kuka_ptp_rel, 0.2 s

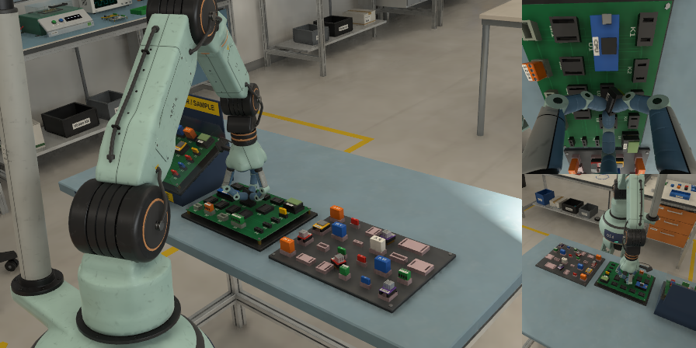R joints -26 36 97 -4 39 60, 458 234 30, 0 2 -100, 86 -52 -1, 6, tips 0 -12 131, 8 5 130, -10 5 130. Torso joints 286. Base. Camera -464 -789 740, 62 66 -43, 69 -71 -9

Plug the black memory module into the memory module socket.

GRIP(0.0)
SET_index({index_x -1.5, index_y -1.5, index_z -1.3})
SET_middle({middle_x 1.1, middle_y -0.6, middle_z -0.4})
